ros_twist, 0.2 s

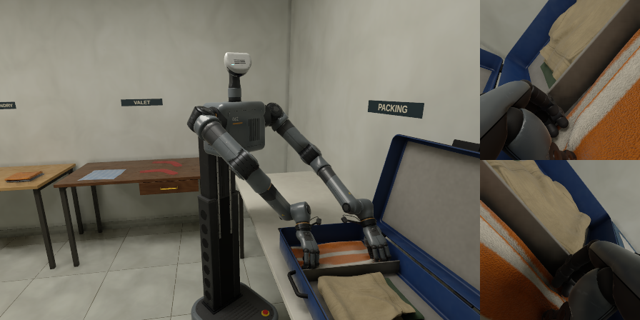R 520 -30 36, 0 -19 -98, 86 -50 9, 29, tips 18 21 124, 25 68 125, 6 65 124, -14 68 121. L 680 211 32, 16 8 -98, -77 63 -7, 29, tips 16 -21 123, 25 -68 125, 6 -65 124, -14 -68 121. Base. Camera 1067 -860 723, -73 64 -25, 66 75 -2

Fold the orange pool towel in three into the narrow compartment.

right_twist: {linear: {x: 0.010, y: -0.007, z: 0.003}, angular: {x: 0.00, y: 0.00, z: 0.00}}
right_gripper: {position: 0.036}
right_thumb: {thumb_x: 0.000, thumb_y: 0.000, thumb_z: 0.000}
right_index: {index_x: 0.000, index_y: 0.000, index_z: 0.000}
right_middle: {middle_x: 0.000, middle_y: 0.005, middle_z: -0.001}
right_ring: {ring_x: 0.000, ring_y: 0.000, ring_z: 0.000}
left_twist: {linear: {x: 0.010, y: -0.006, z: 0.001}, angular: {x: 0.00, y: 0.00, z: 0.00}}
left_gripper: {position: 0.038}
left_thumb: {thumb_x: 0.000, thumb_y: 0.000, thumb_z: 0.000}
left_index: {index_x: 0.000, index_y: 0.000, index_z: 0.000}
left_middle: {middle_x: 0.000, middle_y: -0.011, middle_z: -0.001}
left_ring: {ring_x: 0.000, ring_y: 0.000, ring_z: 0.000}
cmd_vel: {linear: {x: -0.001, y: 0.000}, angular: {z: 0.01}}
